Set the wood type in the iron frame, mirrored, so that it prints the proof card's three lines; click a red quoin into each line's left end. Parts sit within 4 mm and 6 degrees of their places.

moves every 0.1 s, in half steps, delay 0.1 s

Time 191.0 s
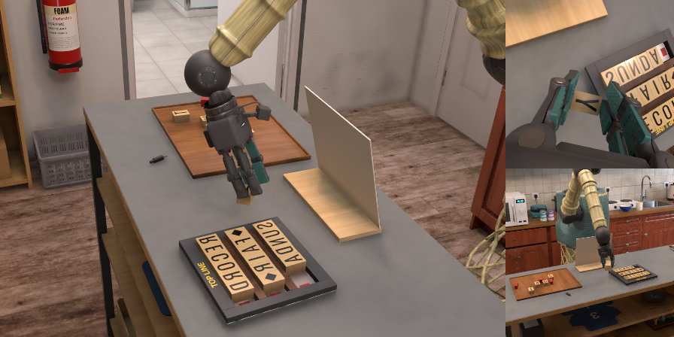C530 R511659511538591482468494405041e570523550

R559500388496558502500e556472452
R559500388496558502500e558474452
R560504392496556504500e556478452
R553510402496552504500e552484455
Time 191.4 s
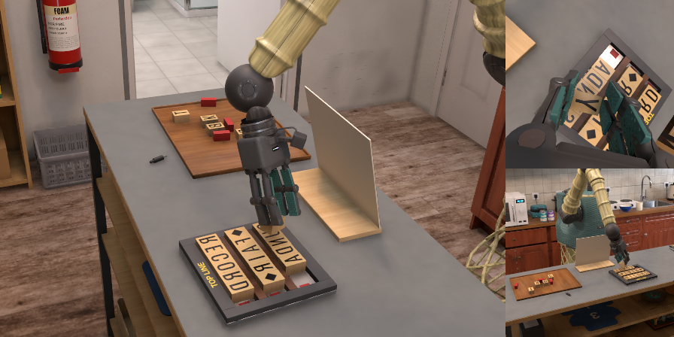C530 R524660486525591466433491427041e581518540

R546514415496544502500e542492460
R532516439496530502500e525500469
R521514464498518502500e510502483
R509510485498510500500e501502494
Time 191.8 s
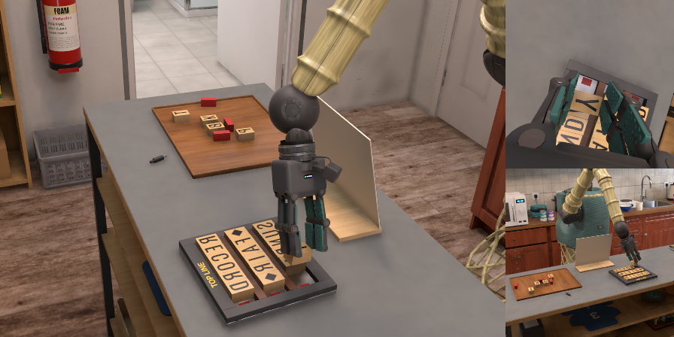C530 R533662468511590458413488452041e591516530

Re500502500
hold
hold
hold
